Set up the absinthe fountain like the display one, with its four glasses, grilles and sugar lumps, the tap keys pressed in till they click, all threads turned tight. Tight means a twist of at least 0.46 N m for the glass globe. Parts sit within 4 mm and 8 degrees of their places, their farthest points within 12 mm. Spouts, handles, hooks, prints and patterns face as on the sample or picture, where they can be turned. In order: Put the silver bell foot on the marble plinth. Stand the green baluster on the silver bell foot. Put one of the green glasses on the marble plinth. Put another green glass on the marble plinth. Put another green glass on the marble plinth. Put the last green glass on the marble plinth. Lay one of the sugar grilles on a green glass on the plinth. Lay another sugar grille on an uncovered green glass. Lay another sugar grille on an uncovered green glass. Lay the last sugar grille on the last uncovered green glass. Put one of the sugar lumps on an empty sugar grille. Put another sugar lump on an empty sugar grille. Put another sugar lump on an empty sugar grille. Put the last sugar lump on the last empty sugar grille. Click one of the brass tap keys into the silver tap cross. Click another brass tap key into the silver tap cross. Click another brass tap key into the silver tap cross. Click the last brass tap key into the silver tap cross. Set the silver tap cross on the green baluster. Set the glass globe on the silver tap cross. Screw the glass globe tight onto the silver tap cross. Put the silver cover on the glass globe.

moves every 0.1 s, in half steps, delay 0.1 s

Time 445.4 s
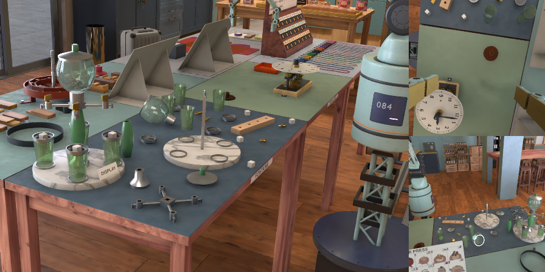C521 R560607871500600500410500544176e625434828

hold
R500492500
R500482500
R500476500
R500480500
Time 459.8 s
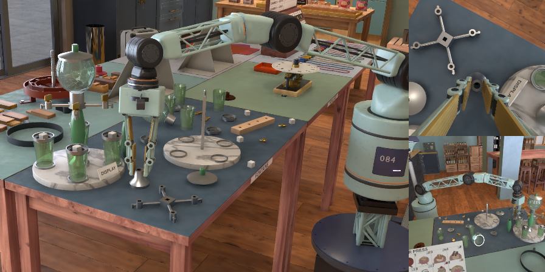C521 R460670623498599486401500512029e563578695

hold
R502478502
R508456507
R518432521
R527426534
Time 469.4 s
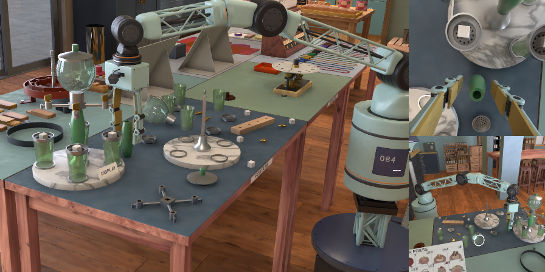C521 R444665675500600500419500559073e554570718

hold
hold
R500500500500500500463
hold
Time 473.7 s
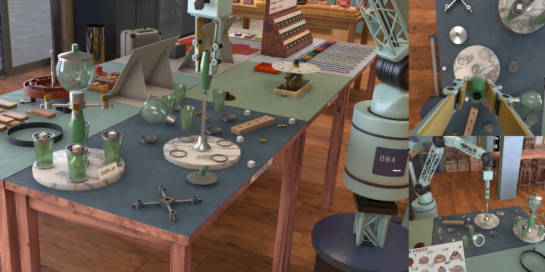C521 R507608687500600500419499559041e610491735

R500520500
R500520500
R500520500
R500522500
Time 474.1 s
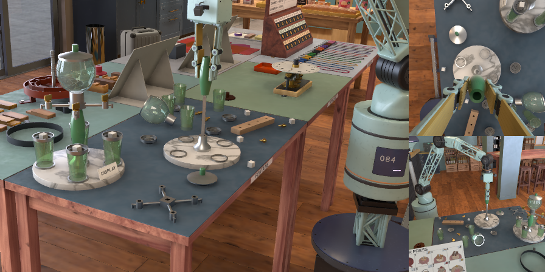C521 R507612687500600499419500559041e609492735

R500530500
R500544500
R500558500
R500566500
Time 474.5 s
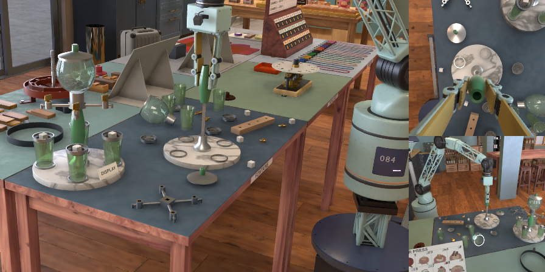C521 R507622687500600500419500559041e607494734

R500568500
R500566500
R500566500
R500566500
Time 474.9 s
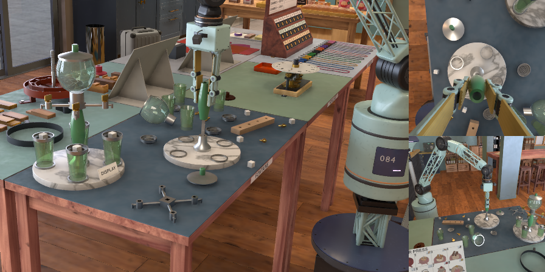C521 R506637687500600500419500559041e602498732

R500556500
R500542500
R500528500
R500518500
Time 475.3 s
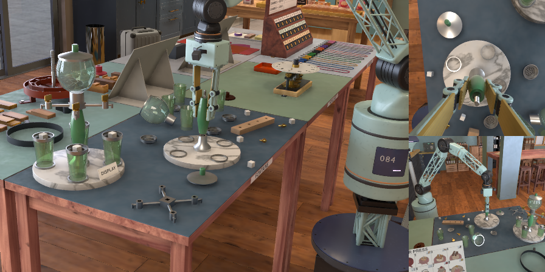C521 R506646687499600499419500559041e599501730

R500508500
hold
hold
hold
R500500500500500500531
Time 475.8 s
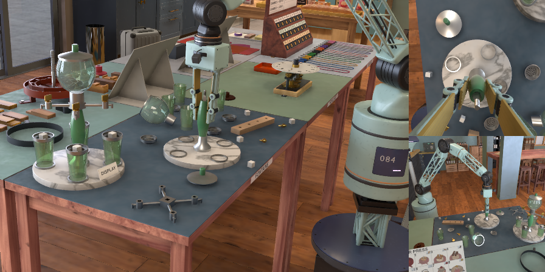C521 R507648687500600499419500559041e598502730

hold
hold
hold
hold
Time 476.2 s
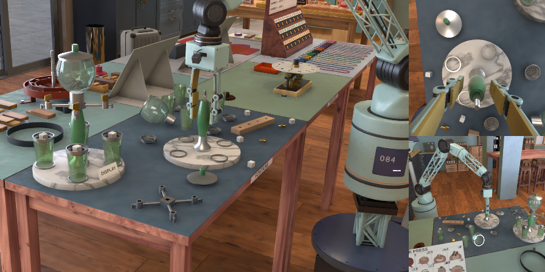C521 R507648687500600499419500559072e598502730

hold
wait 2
R502480502
R504458506
R516438523
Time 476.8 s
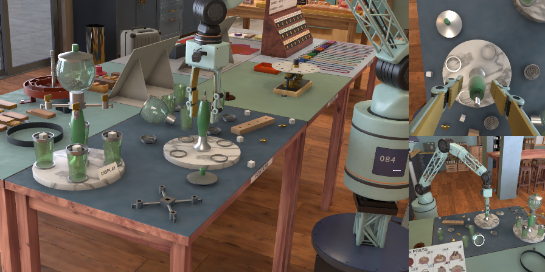C521 R507644688499600499419500559072e600500731

R529438542500500500505
R539452567
R542474585502500498508
R533498597
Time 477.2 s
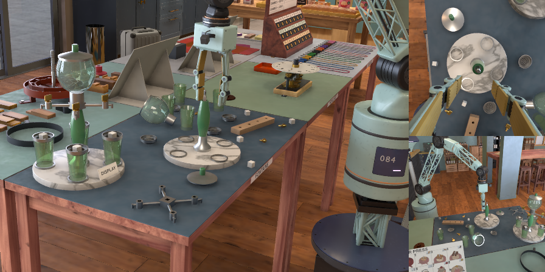C521 R513634698498600499419499559080e608492737

R520510602502500498504
R504522603
R490528600502500496503
R473534594
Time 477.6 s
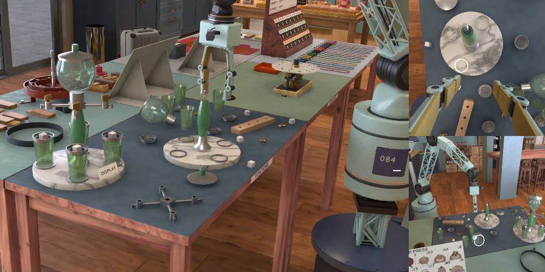C521 R516637719498600499419500559086e612487748

R459536589
R446536582
R436534573
R427536565
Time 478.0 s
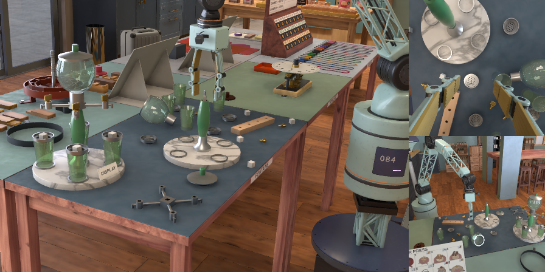C521 R507644738501600499419501559087e603491756

R430536553
R441532536
R458524521
R479514508
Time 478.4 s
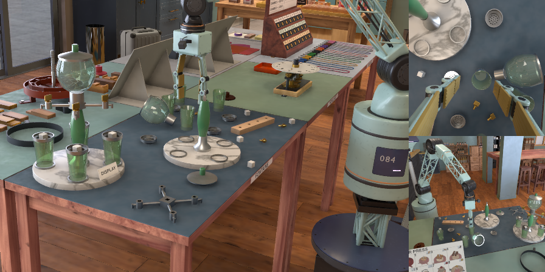C521 R494651748502600499419502559087e591500761

R490508501
hold
hold
R500500500
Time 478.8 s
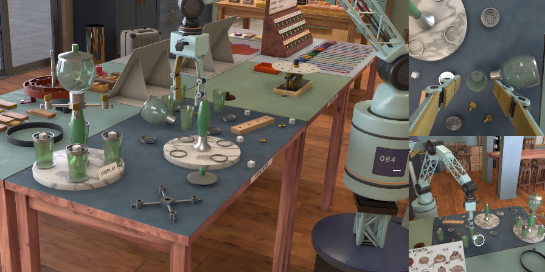C521 R492652748500600500419500559087e589502761

hold
R500502500
R500514498
R500526500
R500536500
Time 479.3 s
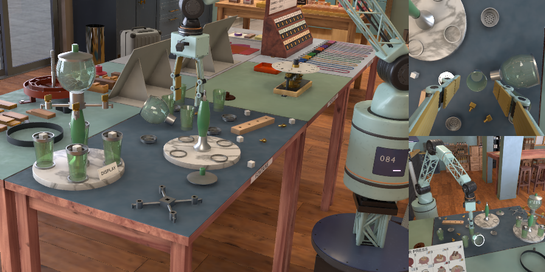C521 R492653748500600500419500559086e588502761

R500536500
R500532500
R502522500
R502512500
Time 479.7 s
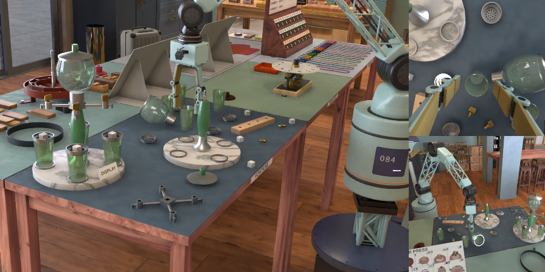C521 R492661748500600500419500559087e585506760

hold
hold
hold
R498500500500500500467
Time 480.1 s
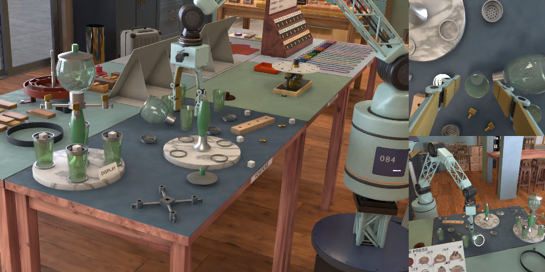C521 R492662748500600500419500559087e585506760

hold
R500500500
hold
hold
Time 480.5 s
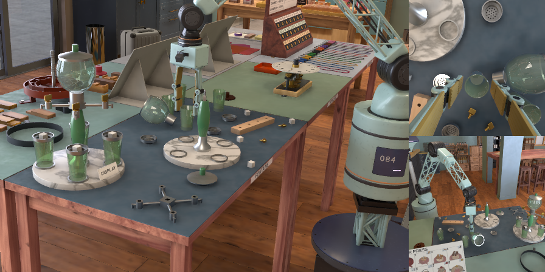C521 R492662748500600500419500559065e585506760

hold
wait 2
R506482498500500502497
R520464496
R551452484
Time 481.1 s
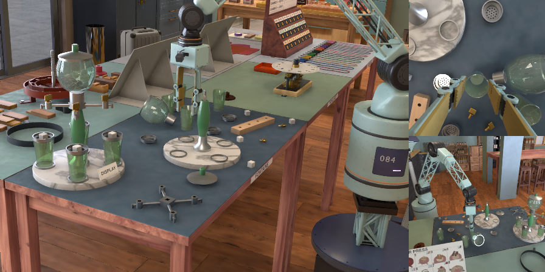C521 R492662748500600500419500559056e586505761

R580456474
R595460463
R598462457
R593466445500498496500
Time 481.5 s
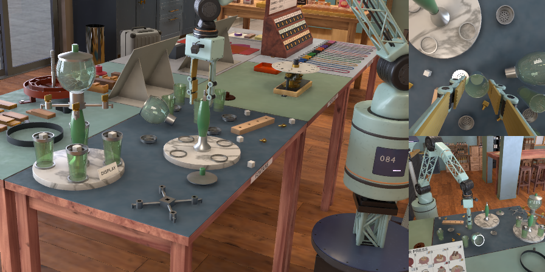C521 R507652743498600500419498559056e599494759

R589464437500496496500
R580466426500494494500
R570468419500492494500
R555470408498492496500
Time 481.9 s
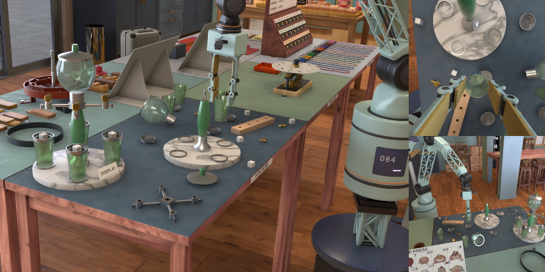C521 R525645730498600500418498557056e614484753

R544474399498492496500
R526478394498492496500
R511486388498492496500
R495492387498494498500
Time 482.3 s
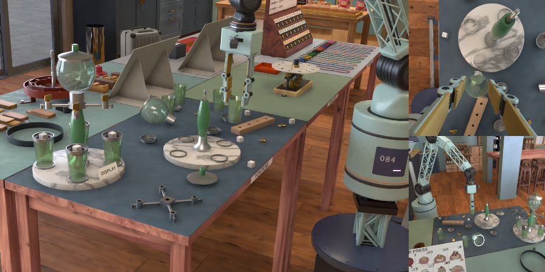C521 R535640710498600501415498552056e622482744

R481498388496494498500
R466508391496492498500
R456518396496492500500
R449534402496494500500
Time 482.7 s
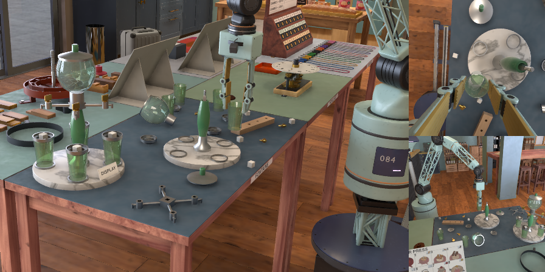C521 R531639684500600501412499547056e615490729

R448546416496494502500
R458554441
R475554466
R487536485
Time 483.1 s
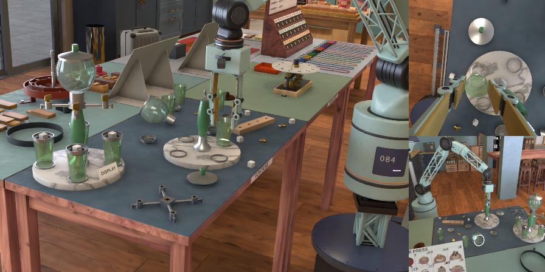C521 R522648669501600502410500544056e607499720

R494520496
R498504500
hold
hold
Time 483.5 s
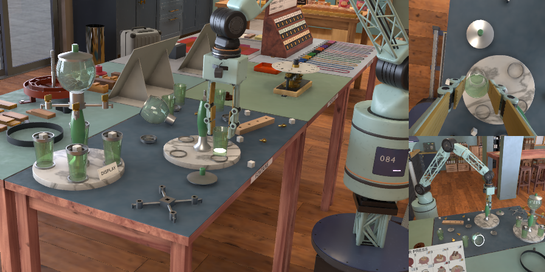C521 R521653668500600500410500544056e604502718

hold
R500508502
R502516502500500498500
R500518500
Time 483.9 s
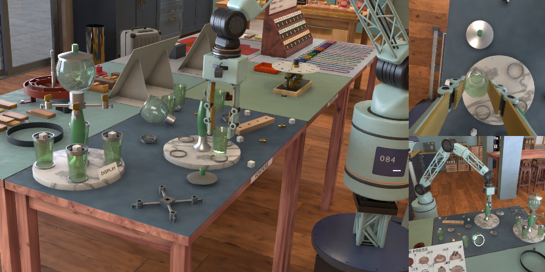C521 R521653668499600500410500544056e604502719

R500514500
R500512500
R500510500
R500506500
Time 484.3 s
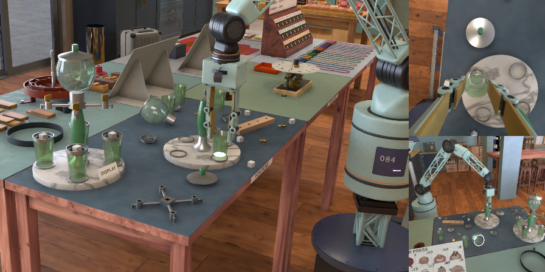C521 R521657668500600500410500544056e602504718

hold
hold
R500502500500500500515
hold
hold
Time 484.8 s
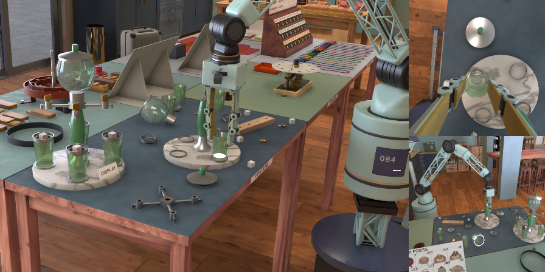C521 R521658668500600500410500544056e602504718

R500500500
hold
hold
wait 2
R502478500
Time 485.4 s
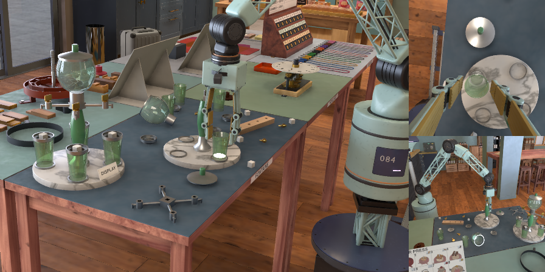C521 R521658668500600500410500544071e602504718

R506454504
R517428517
R532422533
R548426552500500500503
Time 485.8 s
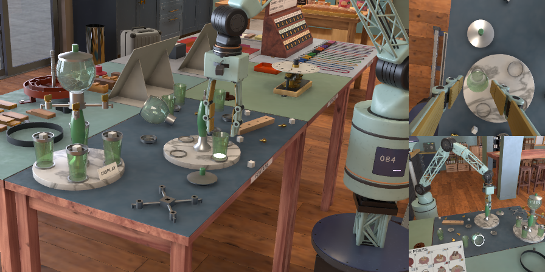C521 R522649669500600500410500544071e606499720

R557440567
R560456579
R559468587502500496503
R557480593
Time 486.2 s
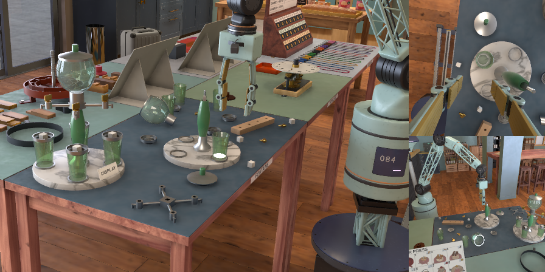C521 R533636682498600499410499544074e620486732

R553488594
R548494600
R542498604502500496503
R534502605
